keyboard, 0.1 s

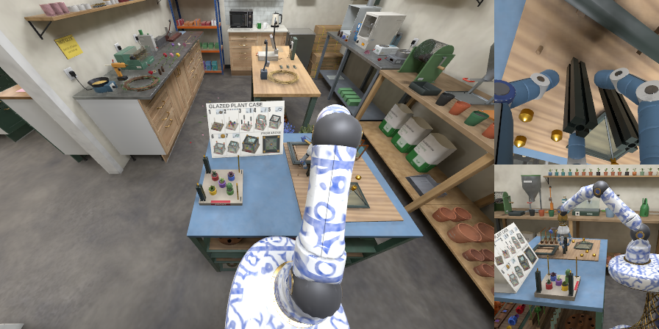R 323 627 538, 5 100 -1, 100 -5 2, 42, tips 0 -29 147, 25 15 146, -25 14 147. Base. Head 0 49. Camera 1605, 0 75 66, 100 0 0

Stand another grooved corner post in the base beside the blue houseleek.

> x2 thumb 0 2 0 index -1 0 1 middle 1 -1 0
